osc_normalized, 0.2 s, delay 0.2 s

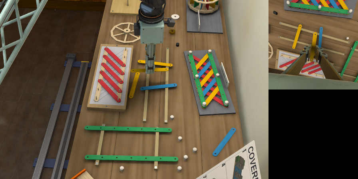R 526 678 92, 0 1 -100, 13 -99 -1, 17. Camera 554 -378 1079, -6 68 -73, 100 8 0

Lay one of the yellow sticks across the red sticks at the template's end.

[-0.180, -0.091, -0.005, -0.002, 0.004, 0.222, 0.83]
